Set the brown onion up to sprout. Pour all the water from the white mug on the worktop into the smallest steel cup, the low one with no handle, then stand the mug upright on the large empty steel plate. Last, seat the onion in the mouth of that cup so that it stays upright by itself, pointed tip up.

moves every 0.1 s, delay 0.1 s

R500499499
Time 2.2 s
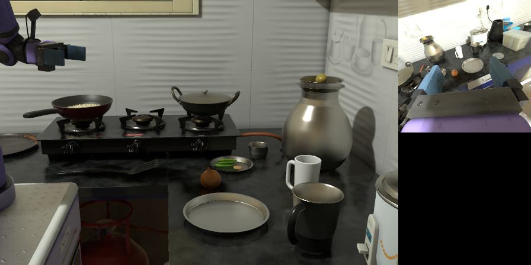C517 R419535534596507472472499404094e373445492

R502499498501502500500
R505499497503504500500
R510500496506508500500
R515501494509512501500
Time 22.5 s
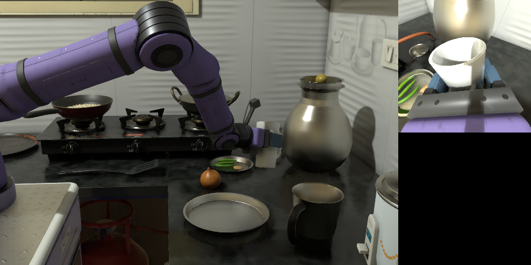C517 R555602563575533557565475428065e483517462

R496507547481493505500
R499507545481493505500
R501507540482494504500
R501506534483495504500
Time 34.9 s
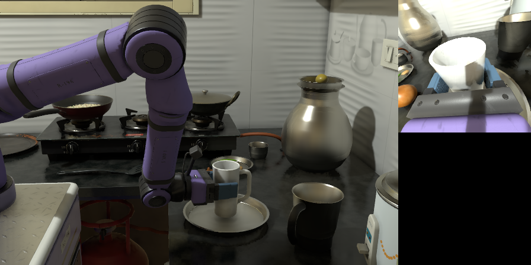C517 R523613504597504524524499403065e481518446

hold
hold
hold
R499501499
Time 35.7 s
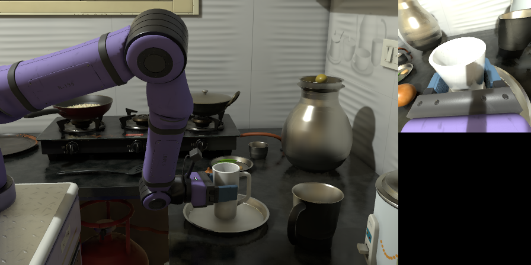C517 R523614504597504524524500403065e482520445

hold
hold
hold
hold
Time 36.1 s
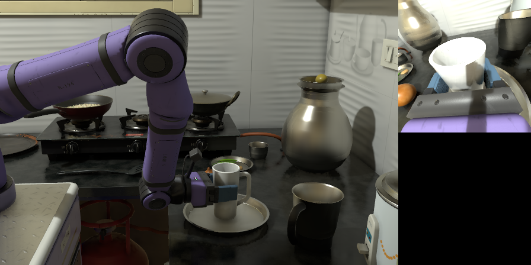C517 R523614504597504524524500403065e482520445

hold
R500499500500500500529
hold
R499499499
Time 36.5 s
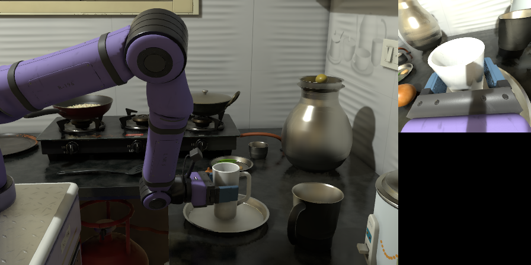C517 R523614504597504524524500403094e482520446

hold
hold
hold
R495497498
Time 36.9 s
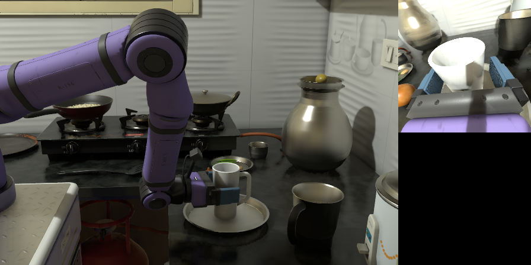C517 R523614504597504524524500403094e482520445

R489495497
R482493496e498500488
R475491496500500501500e496502480
R469489499498499503500e495495486
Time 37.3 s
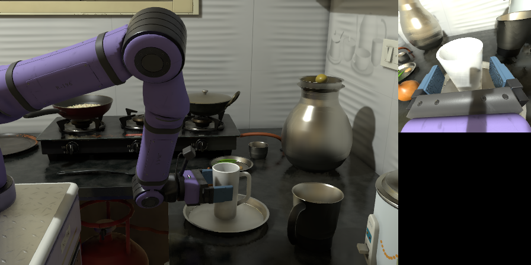C517 R517612503597505524524500403094e481519443

R466489506496497506500
R467492515495495510500
R471494524493493514500
R478497532491491517500
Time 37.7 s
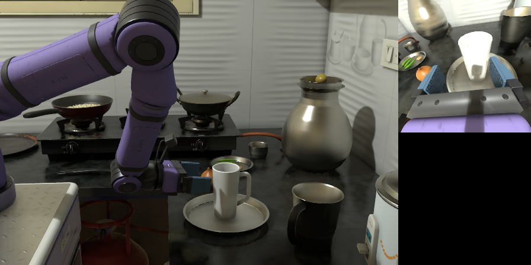C517 R503609508594518528529497404094e479514442

R485499537490489519500
R492500539489489521500
R498499539488489522500
R504499537489489522500
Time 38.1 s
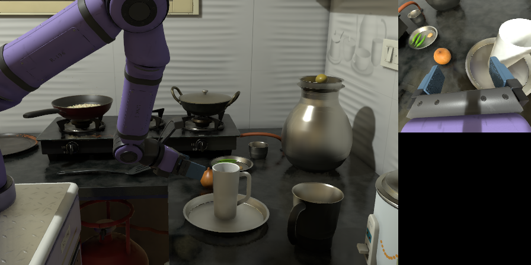C517 R498609524579549536545493411094e472498452

R509499537489489522500
R511501534489490520500
R511502531490491519500
R509504524492492516500
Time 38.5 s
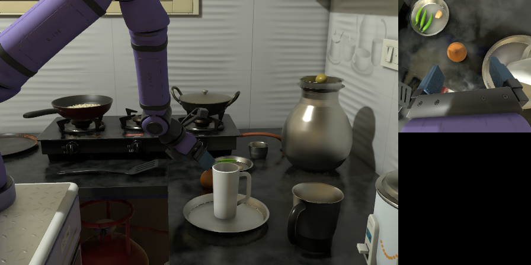C517 R503610542550579535561496421094e462482472

R506504518494494512500
R504504511496496507500
R502503506498498503500
hold
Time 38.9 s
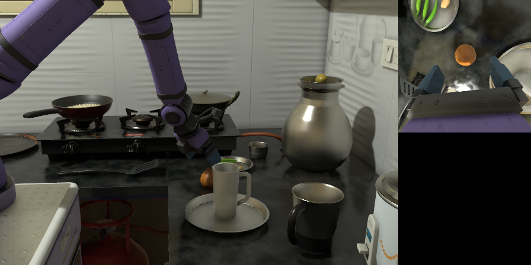C517 R506612548538586533567500425094e458480485

hold
R499499499500500500500
R499499499
R499499499500500500492
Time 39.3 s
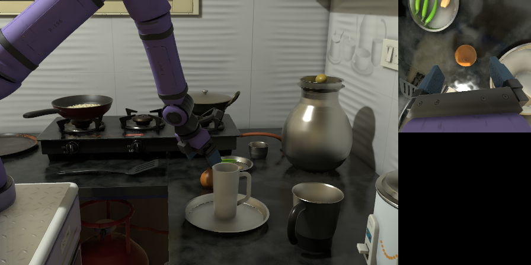C517 R506612548538586533567500425094e458480486

R501502500
R502507502
R505514503
R507519505
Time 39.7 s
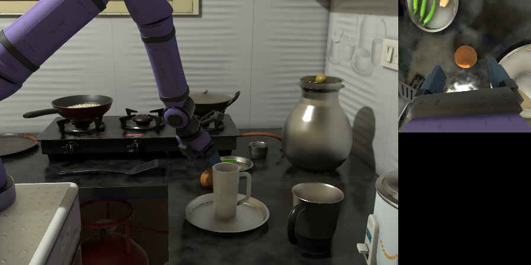C517 R507615549538587533567500425086e460482487

R508521507500500501500
R508522508
R507518506
R505514504
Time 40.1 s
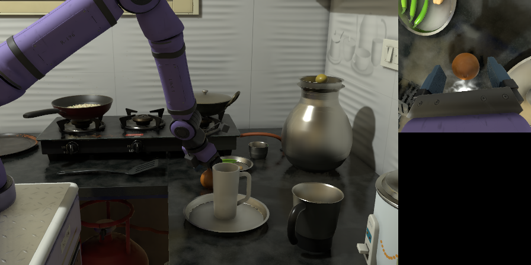C517 R511626553537587533567500426086e467493490

R503508502
R502505501
hold
hold
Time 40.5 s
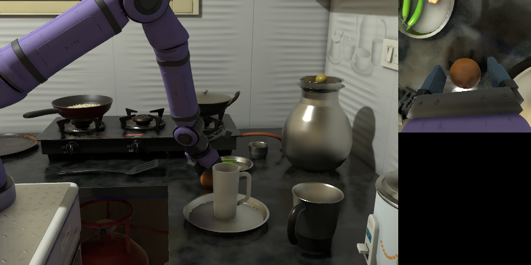C517 R512629554537587533567500426086e469496491

R499498499501500500460
R499499499500500500460
R499499499500500500460
hold
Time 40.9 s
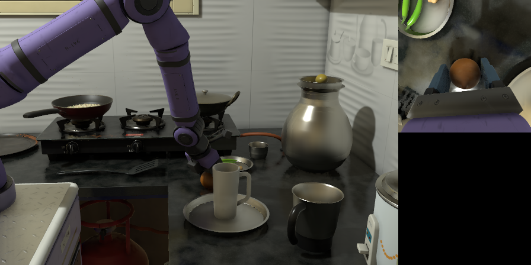C517 R512629554537587533567500426060e469496490

hold
hold
R499494500
R500490500
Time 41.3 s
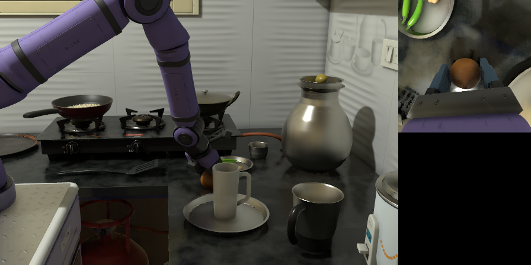C517 R512628554537587533567500426060e469496490

R502485503
R505480507500499500500
R509477514
R514475521500498499500
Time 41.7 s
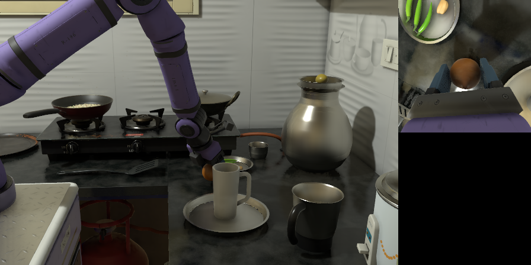C517 R514622556536587534567501426060e466492493

R518477528
R522478533499498500500
R524481537499497500500
R525482540500497499500e481513547
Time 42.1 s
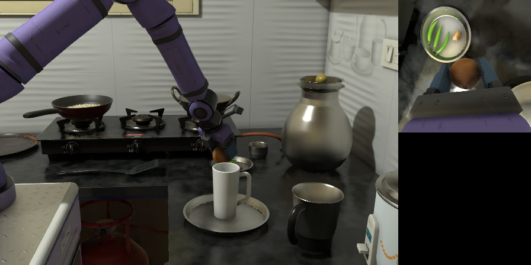C517 R525612572535587535570500429060e452489518

R526484540500498499500e488518539
R526485539500498499500e491522535
R526488540500497500500
R526490539
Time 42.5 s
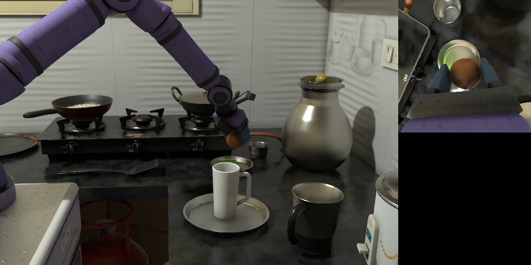C517 R535606588534587536573500431060e448495531

R526492539500498499500
R525493537501497499500
R521494531
R517495524501499499500
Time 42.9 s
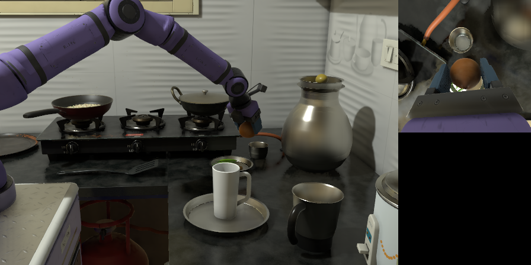C517 R546603605532587537575500434060e449510542

R512497517500499499500
R508498509500499500500
R503497504
hold
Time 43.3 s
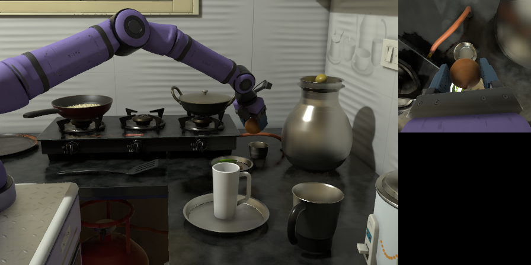C517 R551603613532587538576500435060e451521545

hold
hold
hold
hold
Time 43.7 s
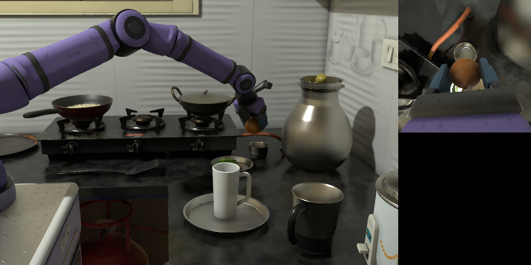C517 R551603613532587538576500435060e452521545

R499498498
hold
hold
hold
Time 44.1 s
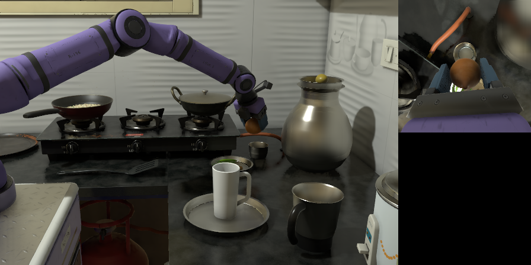C517 R551603612532587538576500435060e452521545

R501500502
R504504505
R507510508
R509514511
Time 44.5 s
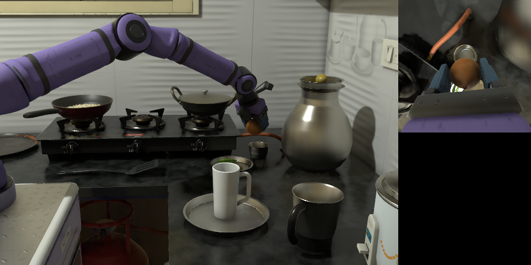C517 R553604614532587538576500435060e453524546

R508518512
R507520510
R505518506
R502515502
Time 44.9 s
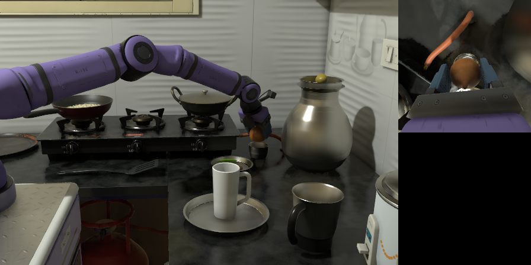C517 R556613619532587537576500435060e456538547

R500510500501501500500
R499506499
hold
R499499499
